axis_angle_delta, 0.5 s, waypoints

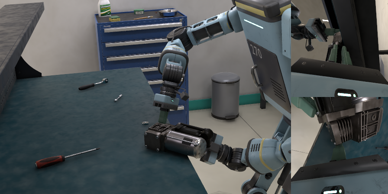R 474 -54 38, 30 29 -91, 62 66 42, 0. L 381 -4 -1, 88 -20 43, 47 50 -73, 15. Base. Camera 712 1391 697, -12 -93 -34, -99 15 -5

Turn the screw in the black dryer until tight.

right position: -0.1 0.1 0.0; rotation: -0.31 -0.65 -0.69 0.1
left position: -0.4 -0.3 0.3; rotation: -0.99 -0.03 0.10 0.3; gripper: 1.5
base: 0.0 0.0 0.0
